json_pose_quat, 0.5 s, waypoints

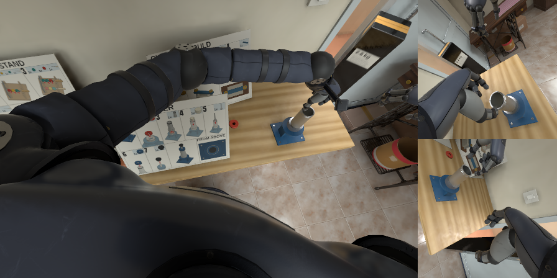R 579 -462 263, 30 -13 -95, 42 91 1, 65, tips 15 7 124, 23 87 125, 6 87 125, -10 40 66, -21 40 60. L 539 -222 230, 0 0 -100, -62 79 0, 30, tips 15 -15 125, 15 -78 126, 6 -44 74, -10 -40 65, -21 -39 59. Base. Head 18 68. Camera 104 17 757, 36 12 -93, 31 -95 0
{"right": {"position": [0.579, -0.462, 0.263], "rotation": [0.161, 0.214, 0.963, -0.032], "gripper": 0.065, "thumb": [0.015, 0.007, 0.124], "index": [0.023, 0.087, 0.125], "middle": [0.006, 0.087, 0.125], "ring": [-0.010, 0.040, 0.066], "little": [-0.021, 0.040, 0.060]}, "left": {"position": [0.539, -0.222, 0.230], "rotation": [0.002, 0.326, -0.945, 0.001], "gripper": 0.030, "thumb": [0.015, -0.015, 0.125], "index": [0.015, -0.078, 0.126], "middle": [0.006, -0.044, 0.074], "ring": [-0.010, -0.040, 0.065], "little": [-0.021, -0.039, 0.059]}, "base": [0.000, 0.000, 0.000], "head": [0.314, 1.187]}

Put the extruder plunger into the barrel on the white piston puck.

{"right": {"position": [0.579, -0.462, 0.264], "middle": [0.007, 0.087, 0.125], "ring": [-0.010, 0.040, 0.065], "little": [-0.021, 0.040, 0.059]}, "left": {"position": [0.539, -0.222, 0.234], "rotation": [0.002, 0.330, -0.944, 0.001], "gripper": 0.035, "thumb": [0.015, -0.009, 0.125], "index": [0.017, -0.085, 0.126], "middle": [0.006, -0.045, 0.085], "little": [-0.021, -0.038, 0.059]}}
